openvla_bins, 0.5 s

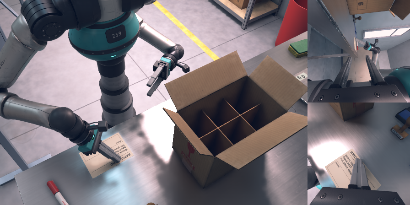R -119 178 924, 57 58 59, -15 78 -61, 0. L -14 -52 1086, -47 69 -55, 0 -62 -79, 44. Camera 1754, 1 -61 -79

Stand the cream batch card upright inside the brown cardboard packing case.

145 95 151 128 104 98 0 128 128 128 128 128 128 141
